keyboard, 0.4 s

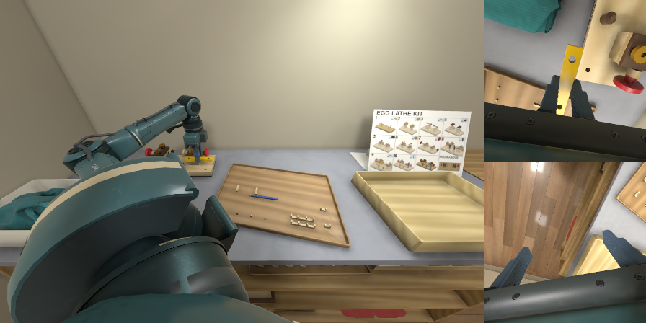R 430 159 75, 0 100 0, -54 0 84, 110. L -178 361 556, 0 100 -1, 3 1 100, 19. Base. Head 57 34. Camera 493, 0 57 83, 100 0 0

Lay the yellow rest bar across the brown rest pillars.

L> a98 f3 w37 q1 x18
